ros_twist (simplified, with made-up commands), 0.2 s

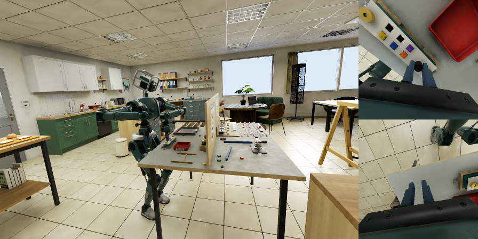R 301 -380 112, 0 0 -100, -18 98 0, 19. L 335 -146 68, 4 3 -100, 69 -72 1, 20. Base. Camera 1080 -1284 492, -47 87 -19, 88 46 -7

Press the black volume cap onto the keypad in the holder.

right_twist: {linear: {x: 0.000, y: 0.000, z: 0.000}, angular: {x: 0.00, y: 0.00, z: 0.00}}
right_gripper: {position: 0.019}
left_twist: {linear: {x: 0.000, y: 0.000, z: -0.025}, angular: {x: 0.00, y: 0.00, z: 0.00}}
left_gripper: {position: 0.000}
cmd_vel: {linear: {x: 0.000, y: 0.000}, angular: {z: 0.00}}
